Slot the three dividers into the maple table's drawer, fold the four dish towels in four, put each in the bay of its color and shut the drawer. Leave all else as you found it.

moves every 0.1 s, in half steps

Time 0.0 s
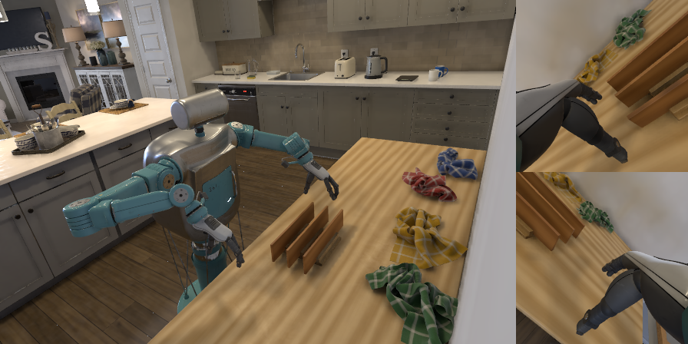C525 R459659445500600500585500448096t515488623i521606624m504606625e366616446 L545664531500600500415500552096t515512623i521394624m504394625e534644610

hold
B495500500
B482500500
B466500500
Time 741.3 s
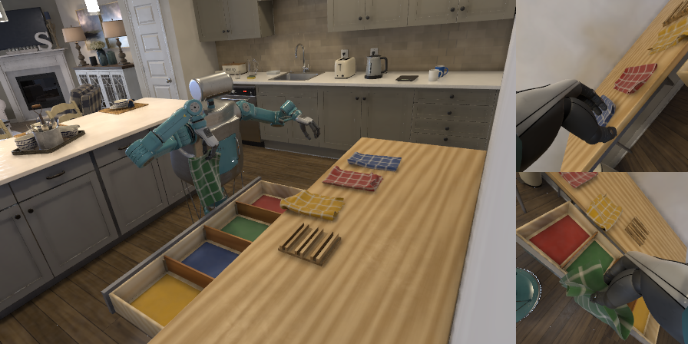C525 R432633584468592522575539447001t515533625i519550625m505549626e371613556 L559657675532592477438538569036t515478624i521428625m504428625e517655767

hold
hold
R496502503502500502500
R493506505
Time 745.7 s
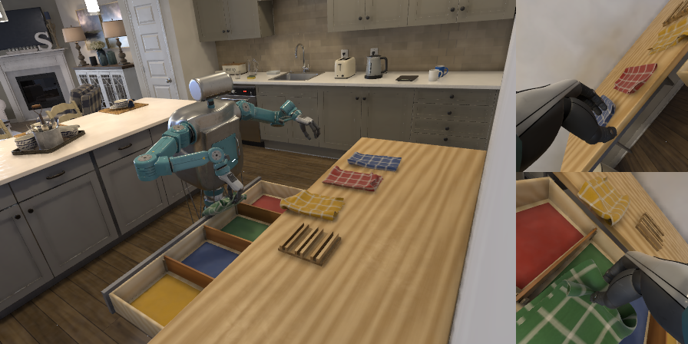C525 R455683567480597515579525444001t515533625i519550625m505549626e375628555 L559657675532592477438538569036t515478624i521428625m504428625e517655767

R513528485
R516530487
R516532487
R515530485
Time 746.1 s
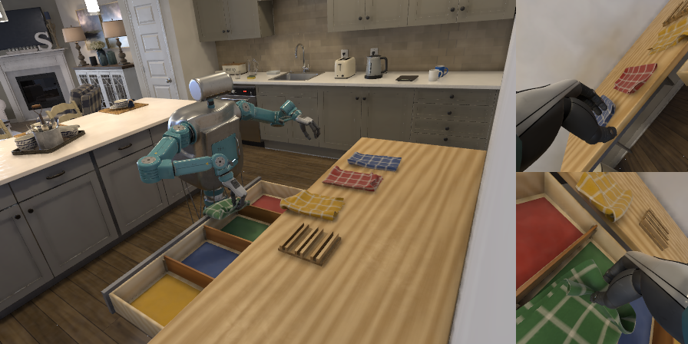C525 R459689564480597515579525444001t515533625i519550625m505549626e378630554 L559657675532592477438538569036t515478624i521428625m504428625e517655767

R513530485
R516530487
R516530487
R516530487
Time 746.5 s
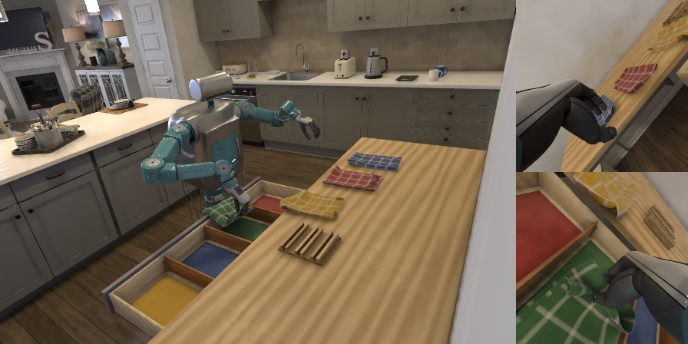C525 R462696561479597515579525444001t515533625i519550625m505549626e381633554 L559657675532592477438538569036t515478624i521428625m504428625e517655767

R515528485498500498500
R517526484
R520526486498500498500
R522524486497502496500e518506499
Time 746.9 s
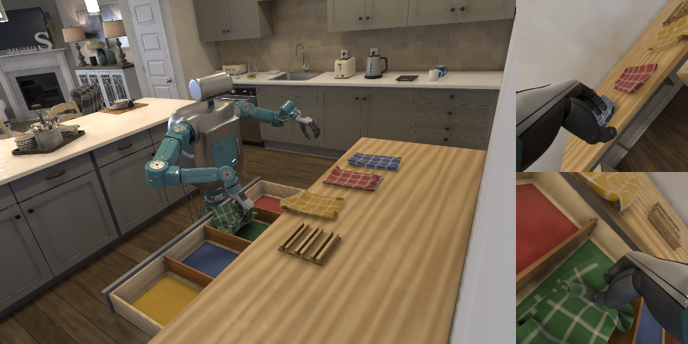C525 R466702557480597513579524444001t515533625i519550625m505549626e384636554 L559657675532592477438538569036t515478624i521428625m504428625e517655767

R522524486
R523522483497500496500
R523522483497498496500
R523520483497500494500
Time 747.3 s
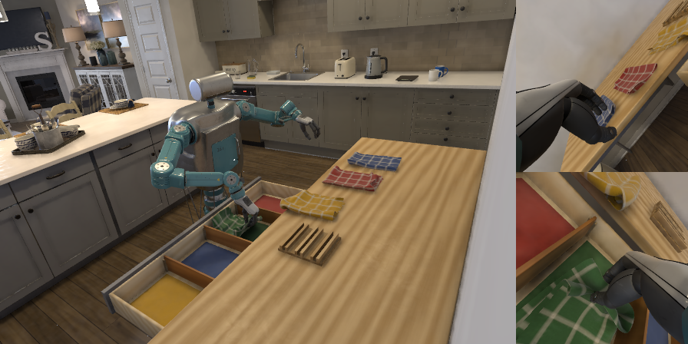C525 R471707554482598512580521444001t515533625i519550625m505549626e388637554 L559657675532592477438538569036t515478624i521428625m504428625e517655767

R523518483
R525516483497500494500
R527514483497500494500
R527512481497500494500
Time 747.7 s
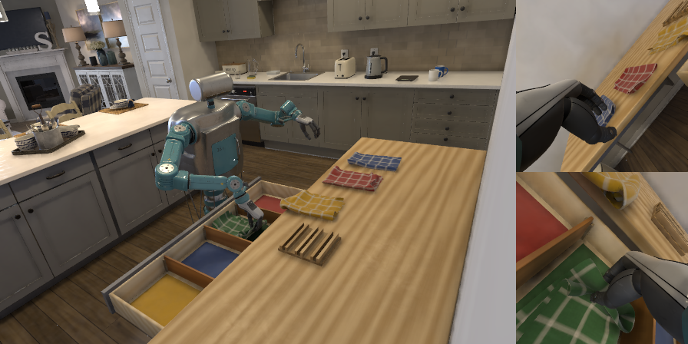C525 R475710551485598511580518443001t515533625i519550625m505549626e392640554 L559657675532592477438538569036t515478624i521428625m504428625e517655767

R527510481495500495500
R527510481495500493500
R527510483495500495500
R525510483497500494500
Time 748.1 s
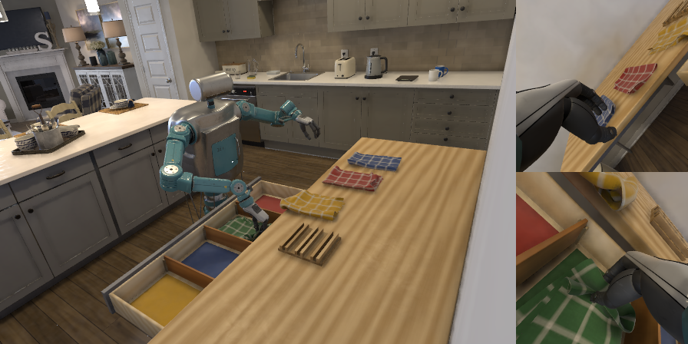C525 R482713546489599507581513443001t515533625i519550625m505549626e397642555 L559657675532592477438538569036t515478624i521428625m504428625e517655767

R520508486
R513504491497500496500
hold
hold
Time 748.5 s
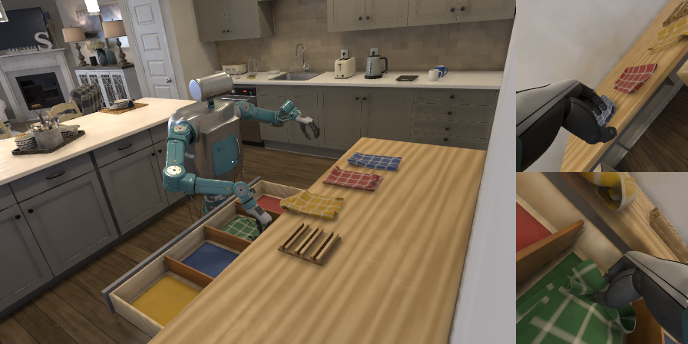C525 R485714544492599506581510442001t515533625i519550625m505549626e399643555 L559657675532592477438538569036t515478624i521428625m504428625e517655767

R500500500
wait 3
R500502500
R502506500
R502510498
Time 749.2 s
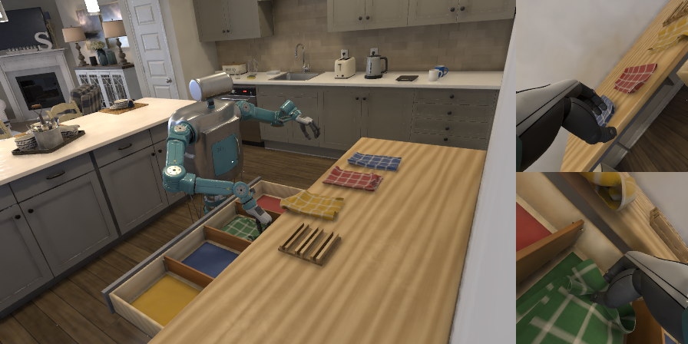C525 R485714544492600506581510442001t515533625i519550625m505549626e399643556 L559657675532592477438538569036t515478624i521428625m504428625e517655767

R502512498
R500510500
R500510500
hold
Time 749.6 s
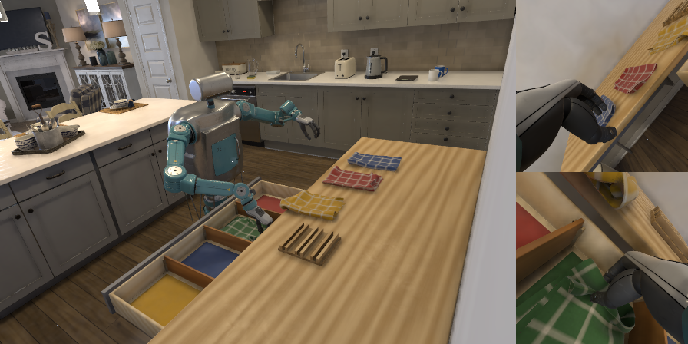C525 R486715543492600506581510442002t515533625i519550625m505550627e399644556 L559657675532592477438538569036t515478624i521428625m504428625e517655767

hold
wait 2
R500500500
hold
hold
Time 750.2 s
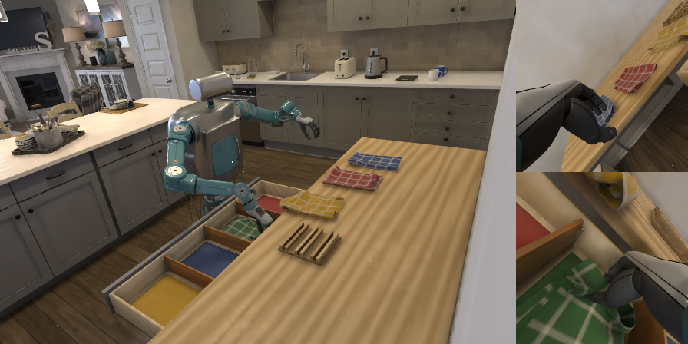C525 R486715543492600506581510443001t515534625i519550625m505550627e399644556 L559657675532592477438538569036t515478624i521428625m504428625e517655767

hold
R500500500
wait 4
R500500500
hold
hold
hold
Rt502522492i500487495m500491495
Rt502512495i501497498m499500497
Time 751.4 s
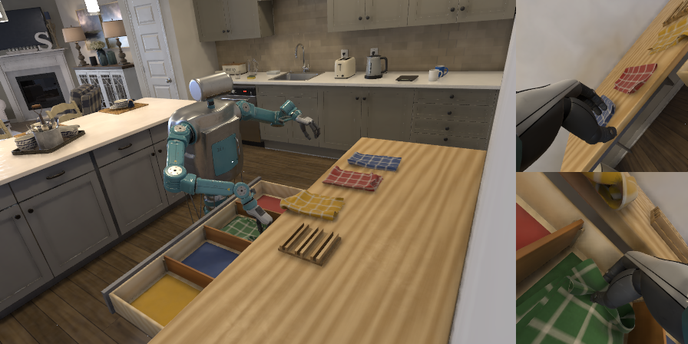C525 R486714543492599506581510442001t515534625i519550625m505550627e399644556 L559657675532592477438538569036t515478624i521428625m504428625e517655767

Rt501499498i502511501m499509498
Rt501492499i502514500m499515500
Rt500490500i502519499m500513499
Rt500492501i501513499m500512500
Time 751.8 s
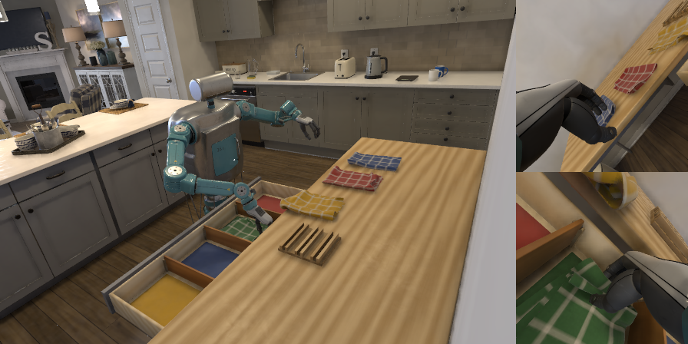C525 R486714543492600506581510442020t515528624i521562625m504563625e399644556 L559657675532592477438538569036t515478624i521428625m504428625e517655767

Ri500506500m500506500
hold
Rt500501500
Rt500501500
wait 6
R500502500
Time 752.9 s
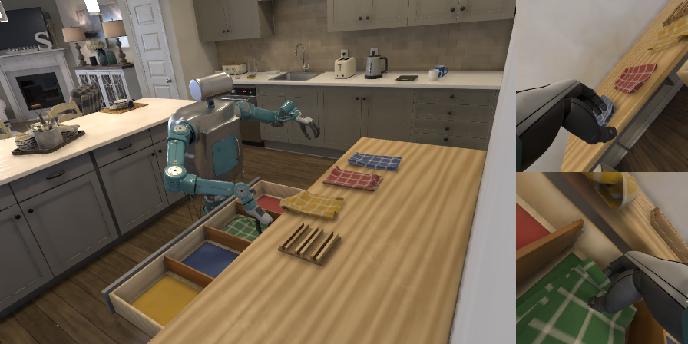C525 R486714543492600506581510442028t515525625i521568625m504568625e399644556 L559657675532592477438538569036t515478624i521428625m504428625e517655767

R498502500
R498494500500500498500
R498484500
R500476500498500498500
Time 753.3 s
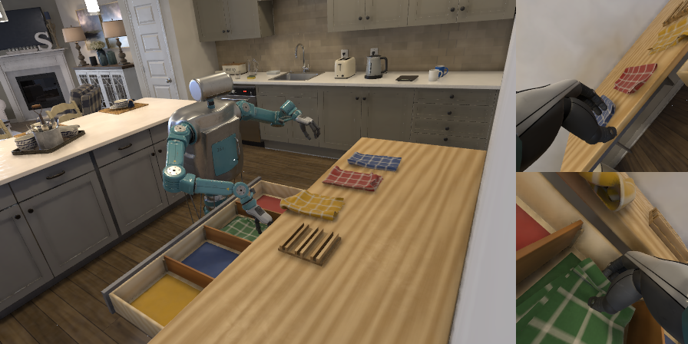C525 R485713543493600505581509442028t515525625i521568625m504569625e398643555 L559657675532592477438538569036t515478624i521428625m504428625e517655767

R500474500497500496500
R500474500
R498472500498500498500
R498468502497500496500
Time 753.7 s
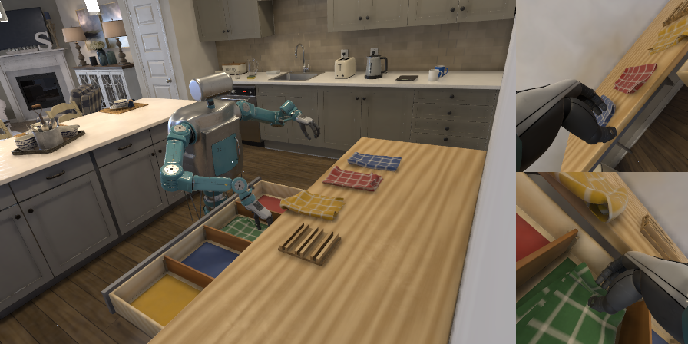C525 R485707543495600504581506442028t515525625i521568625m504569625e397641555 L559657675532592477438538569036t515478624i521428625m504428625e517655767

R497462505497500494500
R495454507495500493500
R494448511494500491500
R492442514494500489500
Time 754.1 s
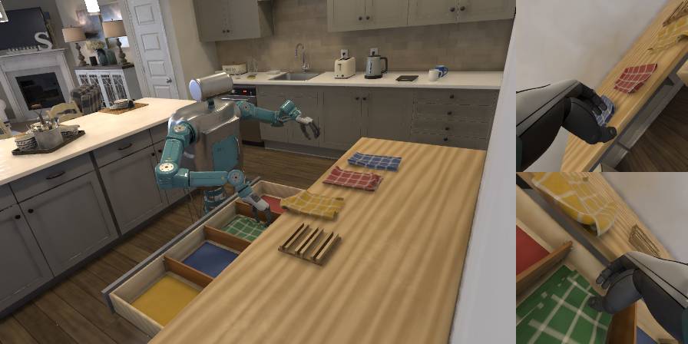C525 R485698545500600500581500442028t515525625i521568625m504569625e392638554 L559657675532592477438538569036t515478624i521428625m504428625e517655767

R493440518492500489500
R494440522492500489500
R497442525494500491500e485478497
R500446531494500491500
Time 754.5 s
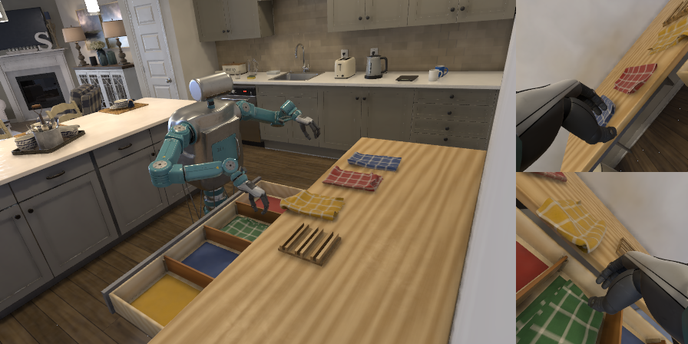C525 R484685549508599494581490442028t515525625i521568625m504569625e388635553 L559657675532592477438538569036t515478624i521428625m504428625e517655767

R501450536494500491500
R504454540494500491500
R505458538495500493500
R506468529495500495500
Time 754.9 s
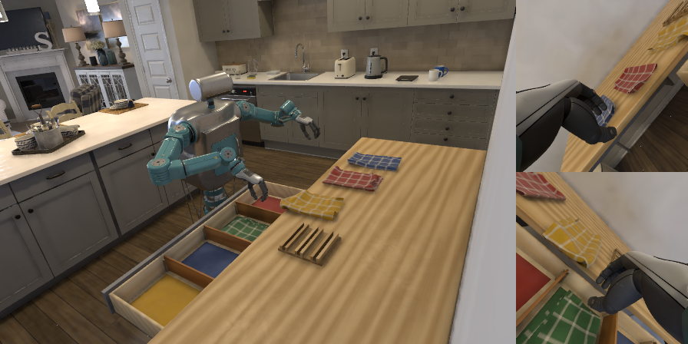C525 R485675557515598490580482443028t515525625i521568625m504569625e388633553 L559657675532592477438538569036t515478624i521428625m504428625e517655767

R501480518497500496500
R500492508
hold
hold
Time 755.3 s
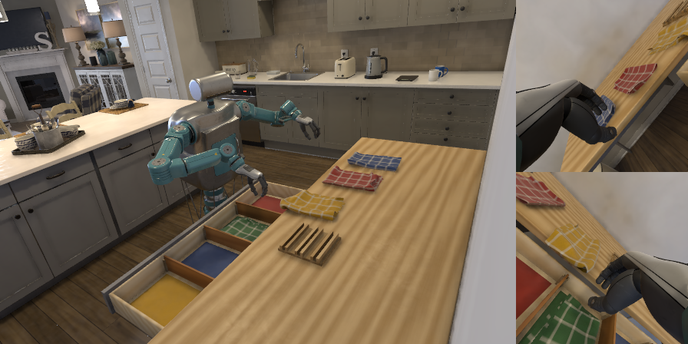C525 R485672559516598488580480443028t515525625i521568625m504569625e388632553 L559657675532592477438538569036t515478624i521428625m504428625e517655767

R506502501t500494500i500505500m500505500 L502502491500500502500t500506500i500494500m500494500
R511502504t500489500i500511500m500511500 L503504481503498504500t500512500i500488500m500488500
R522504506500500498500t500484500i500516500m500516500 L507508464505496507500t500516500i500484500m500484500
R530504509497500496500t500482500i500517500m500517500 L509510449506494511500t500518500i500483500m500483500
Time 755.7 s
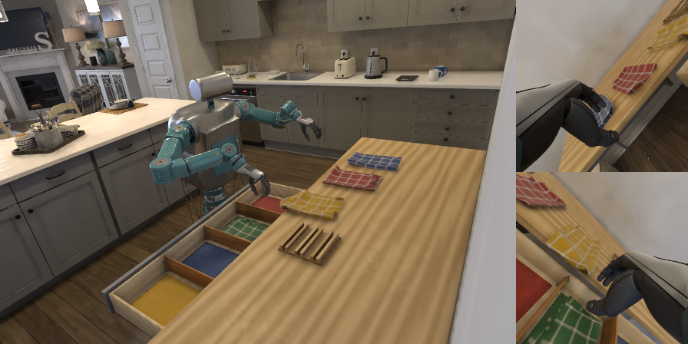C525 R487672560517598488580480443048t515516625i521579625m504579625e391633553 L560658671529593480436535568057t515489624i521417625m504417625e520657761

R534504510497500494500t500482500i500518500m500518500 L511512439507494513500t500514500i500487500m500487500
R537504511497500494500t500487500 L510512437507494513500t500509500i500492500m500492500
R537504513497500496500 L510512435509494513500
R537504513497498496500e535504503 L510512435509492513500
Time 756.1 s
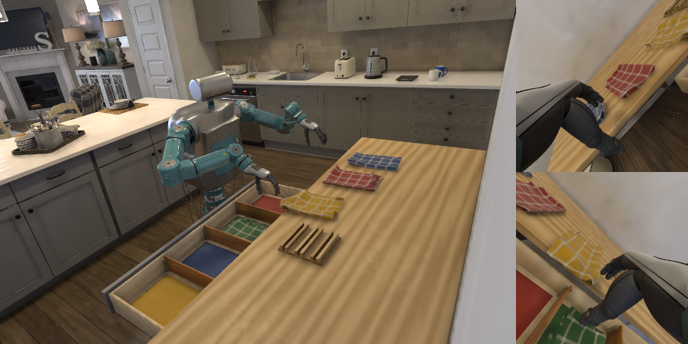C525 R495673562520597486579476444084t515497625i521596626m504596625e399635554 L562661658521597486430525567084t515503624i521403625m504404625e526659742

R537504511497498494500e531502504 L512512437509492513500
R537504511497500494500 L512512437507494513500
R537504513497500494500 L512512437507494513500
R537504511497500494500 L510514435507492513500
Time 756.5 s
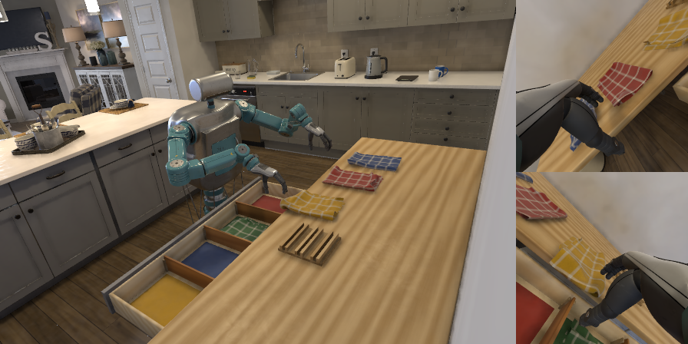C525 R503674565523596484578472444085t515497625i521596625m504597625e406637555 L564663645511599493424513564085t515503624i521403625m504403625e529657725

R537504511497500494500 L510514435509492513500
R537506511497500496500 L510512437508494511500
R534506510497500496500 L512514443506494511500
R532506508497500496500 L512514447504494509500
